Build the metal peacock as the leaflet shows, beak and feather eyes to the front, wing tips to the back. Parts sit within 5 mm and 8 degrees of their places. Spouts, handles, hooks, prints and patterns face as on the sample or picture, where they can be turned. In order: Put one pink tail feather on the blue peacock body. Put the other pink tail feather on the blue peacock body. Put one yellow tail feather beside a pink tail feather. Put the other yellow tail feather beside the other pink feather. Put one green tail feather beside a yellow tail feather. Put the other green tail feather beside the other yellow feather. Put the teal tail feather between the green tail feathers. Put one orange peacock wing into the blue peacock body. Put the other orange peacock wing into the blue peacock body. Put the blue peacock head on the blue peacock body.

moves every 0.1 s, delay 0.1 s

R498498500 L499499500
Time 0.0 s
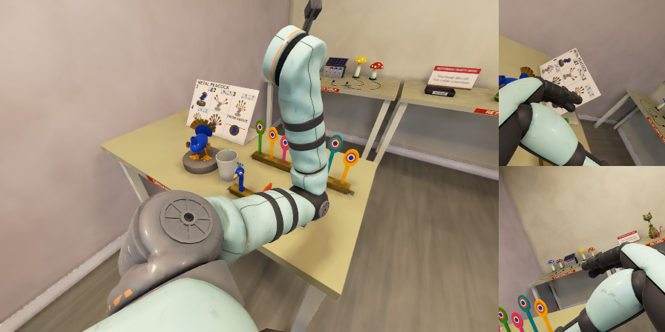C537 R607567279446521582575469558081t513490603i518589604m503590605e604566158 L522519379564520574577483438081t513510603i518411604m503411605e527579326 E558537

R498495500 L498496499e508496490
R498489499e500488501 L498489499e519483474
R498481499e499479501 L498480499e524471464
R498475499e500473501 L498474498e523462461
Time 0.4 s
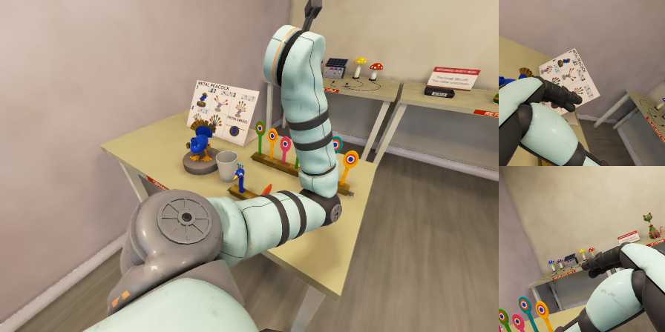C537 R607566279446521582575469558081t513490603i518589604m503590605e604566158 L523518379565520574576482438081t513510603i518411604m503411605e532578321 E558537

R498473499e500471501 L498473498e520459463
R498475499e500473501 L499476500e515462469
R499479500e500477501 L499480501e510469475
R499482501e500479502 L499483501e508470475
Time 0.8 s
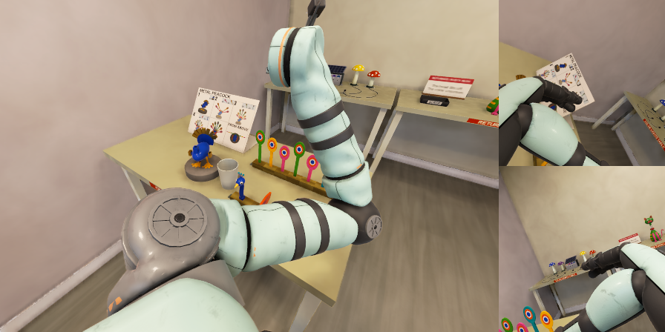C537 R609565280446521582575469558081t513490603i518589604m503590605e605563159 L524517380565520574576483438081t513510603i518411604m503411605e543567306 E558537

R499485502e500480502 L499485501e508470473
R498492501e500487502 L499492500e506477475
Re500496501 Le504490484
hold
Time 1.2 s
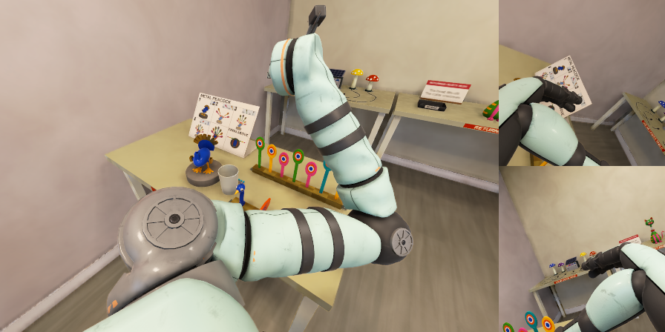C537 R609568281446521582575469558081t513490603i518589604m503590605e605564160 L525520380564519574577483438081t513510603i518411604m503411605e546563296 E558537

R498498500
hold
hold
Le498504506
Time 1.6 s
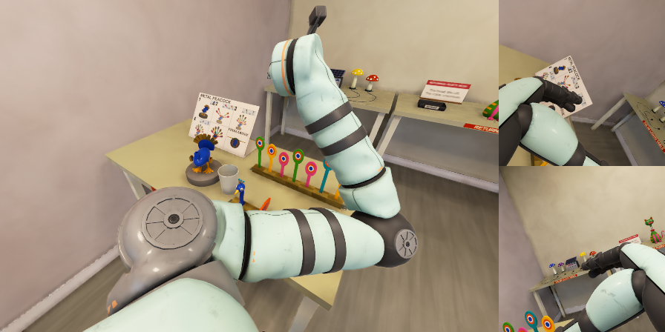C537 R609568281446521582575469558081t513490603i518589604m503590605e605564160 L525520380564520574577483438081t513510603i518411604m503411605e546563296 E558537

R498498500 L498498500e496511512
Le495511513
hold
hold
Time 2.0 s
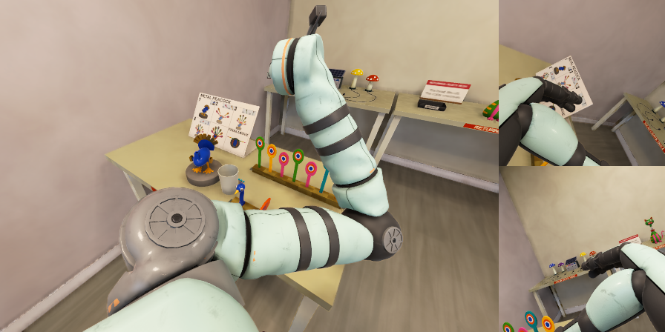C537 R609568281446521582575469558081t513490603i518589604m503590605e605563160 L525520380564520574577483438081t513510603i518411604m503411605e545566300 E558537

hold
hold
B500502502
B501507506
B503514512
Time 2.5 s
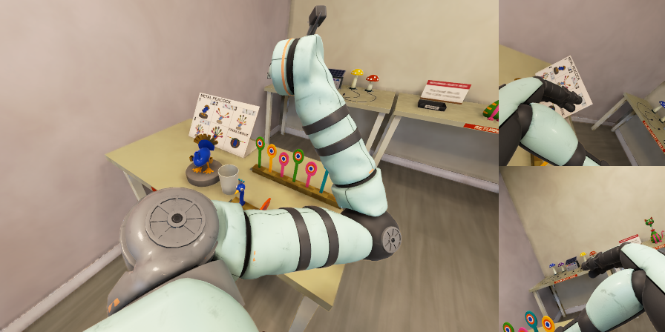C537 R609568281446521582575469558081t513490603i518589604m503590605e605564161 L525519380564519574577483438081t513510603i518411604m503411605e544566301 E558537

B504520518
B505526523
B506533528
B507539534
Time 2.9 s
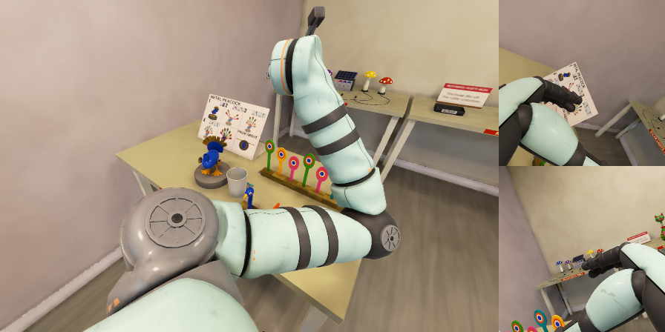C537 R609568282446521582575469558081t513490603i518589604m503590605e605564165 L524519381564520574577483438081t513510603i518411604m503411605e542566304 E558537

B508544539
B509548543
B509553546
B509558550
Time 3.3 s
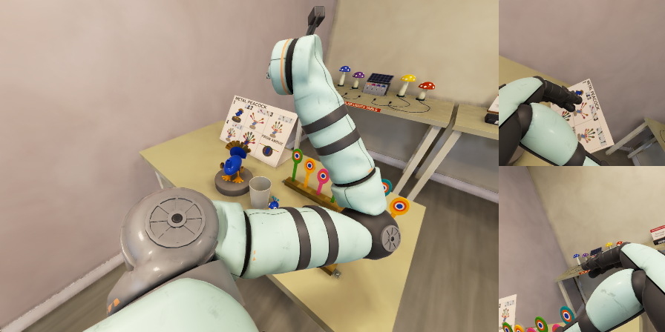C537 R609568281446521582575469558081t513490603i518589604m503590605e605564165 L524519380564520574577483438081t513510603i518411604m503411605e542566305 E558537

B510561554
B510564557
B510567559
B511569560
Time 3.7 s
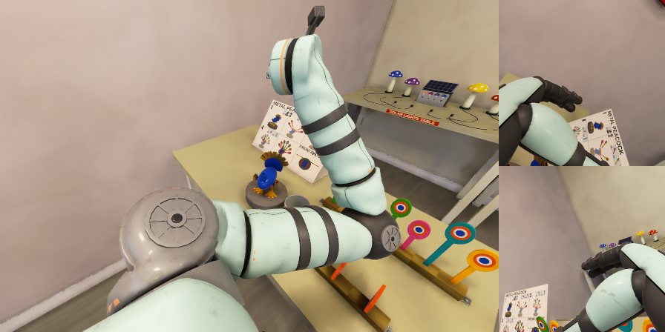C537 R609568281446521582575469558081t513490603i518589604m503590605e604564160 L524519380564520574577483438081t513510603i518411604m503411605e544566301 E558537

B511571561
B511571562
B511572563
B511571563
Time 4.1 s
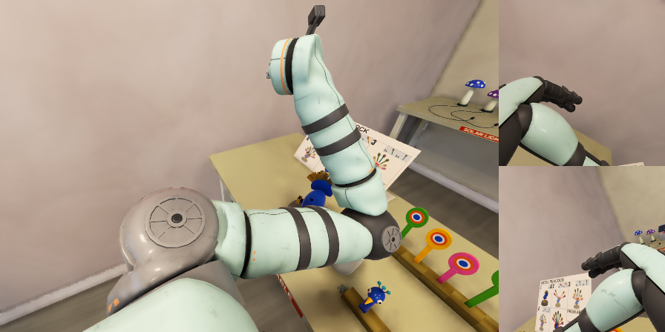C537 R609568281446521582575469558081t513490603i518589604m503590605e604564159 L524520380564520574577483438081t513510603i518411604m503411605e544566300 E558537

B511570561
B510568559
B510566558
B510563556
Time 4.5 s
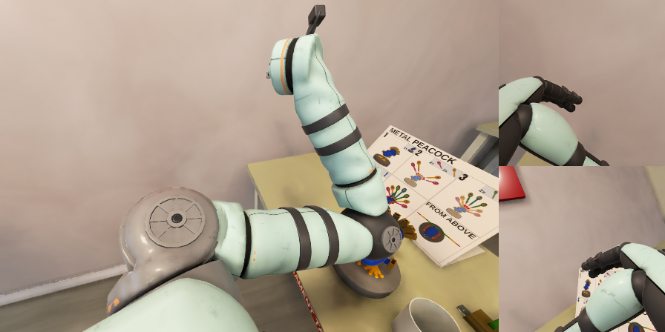C537 R609568280446521582575469558081t513490603i518589604m503590605e605564158 L524520380564520574577483438081t513510603i518411604m503411605e544566299 E558537

B510559552
B509556549
B508552545
B508547541
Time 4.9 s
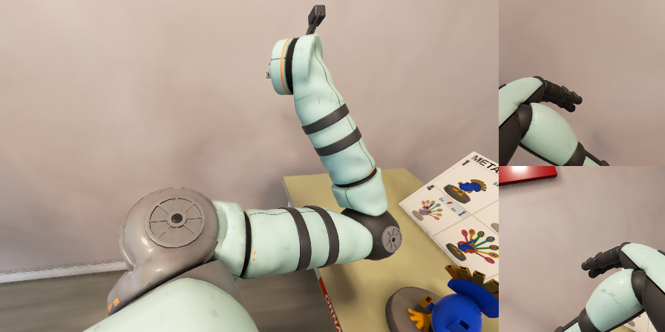C537 R609568280446521582575469558081t513490603i518589604m503590605e605564158 L524520380564520574577483438081t513510603i518411604m503411605e545566299 E558537

B508541537
B507535531
B505530526
B504524521
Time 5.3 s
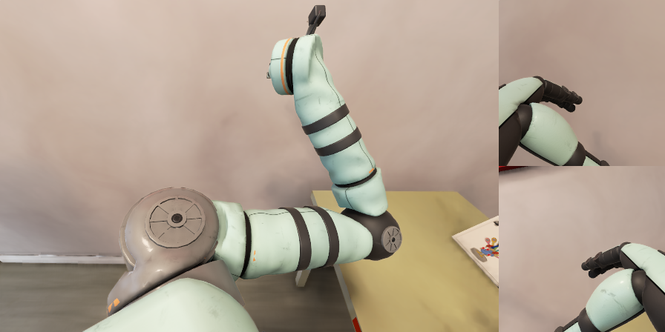C537 R609568280446521582575469558081t513490603i518589604m503590605e606563158 L524520380564520574577482438081t513510603i518411604m503411605e545566298 E558537

B503518516
B502511510
hold
hold
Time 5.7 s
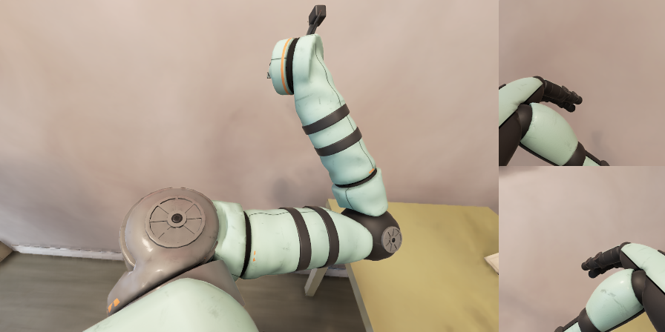C537 R609568280446521582575469558081t513490603i518589604m503590605e606563158 L525520380564520574577482438081t513510603i518411604m503411605e545566298 E558537

hold
hold
hold
hold
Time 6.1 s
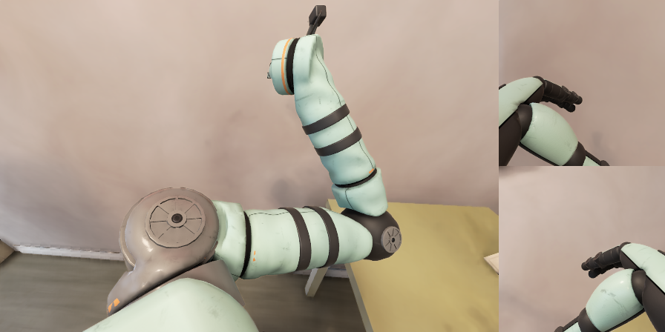C537 R609568281446521582575469558081t513490603i518589604m503590605e605563160 L525519380564519574577483438081t513510603i518411604m503411605e544566301 E558537

hold
hold
hold
hold
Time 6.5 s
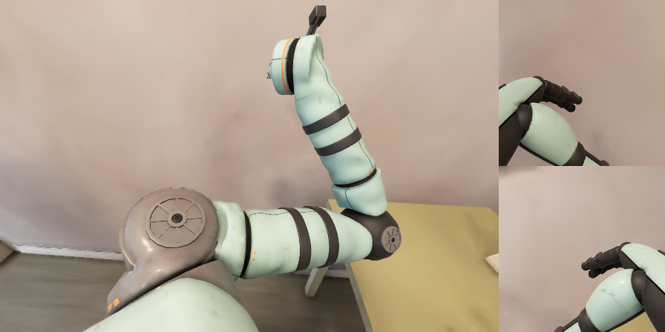C537 R609568281446521582575469558081t513490603i518589604m503590605e606563159 L525520380564520574577483438081t513510603i518411604m503411605e545566300 E558537

E499500
E488501
E465502
E435505
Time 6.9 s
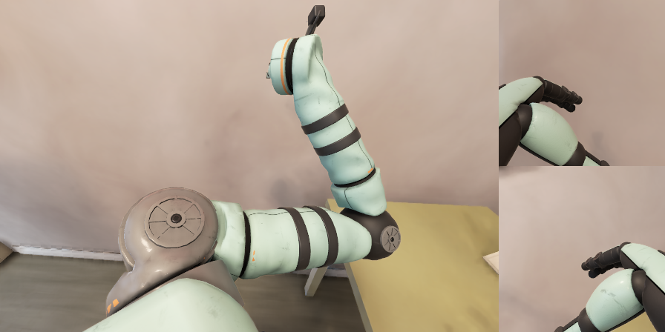C537 R609568282445521581575469559081t513490603i518589604m503590605e606563161 L523519380563520575577483439081t513510603i518411604m503411605e544566301 E557537

E404507
E377509
E357510
E345510
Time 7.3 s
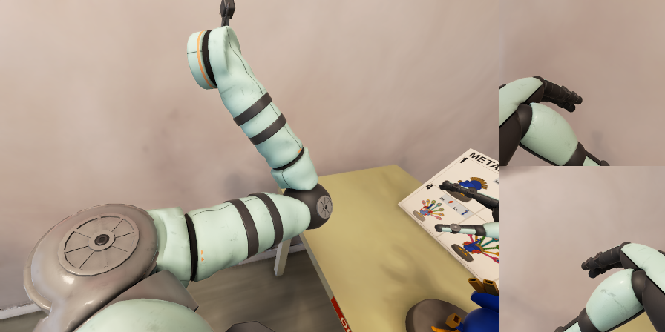C538 R583567318420521557549469581081t513490603i518589604m503590605e624563204 L469519380533520592594483470081t513510603i518411604m503411605e516566313 E537538

E342511
E348510
E363509
E386508
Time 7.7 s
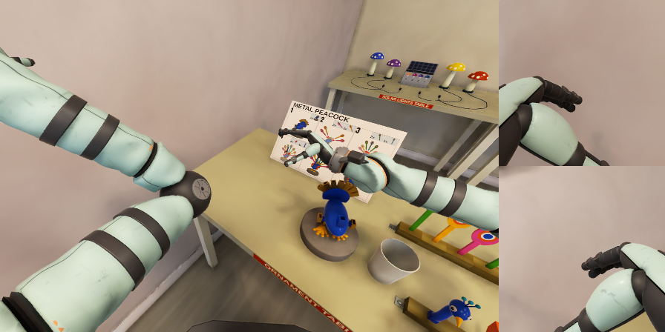C541 R499566355403521487480469593081t513490603i518589604m503590605e607562299 L373518321461520590589483543081t513510603i518411604m503411605e454565305 E493541

E416506
E449504
hold
hold
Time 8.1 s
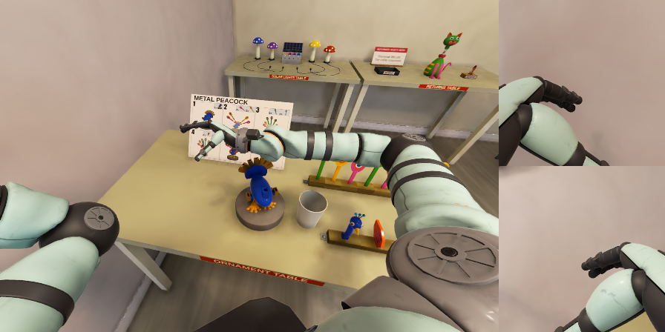C543 R458566349413521455450469581081t513490603i518589604m503590605e578561332 L350517275433520571569483570081t513510603i518411604m503411605e432564287 E474542

hold
hold
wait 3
R500497498499500501500
R500494500495500503500
